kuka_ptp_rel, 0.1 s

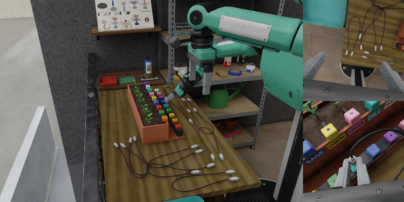R joints 45 66 -67 124 19 -82 92, 554 -389 922, 62 -34 -71, -49 -87 0, 13. L joints 121 35 -102 88 -65 97 -128, 608 186 1258, 0 0 -100, 0 -100 0, 110. Torso joints 684. Base. Camera 902 882 1569, -17 -88 -45, -98 20 -2

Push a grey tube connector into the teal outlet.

R: PTP_REL {A1 -0.23, A2 -0.10, A3 -0.10, A4 -0.21, A5 -0.29, A6 0.21, A7 0.13}
R: GRIP(0.0)
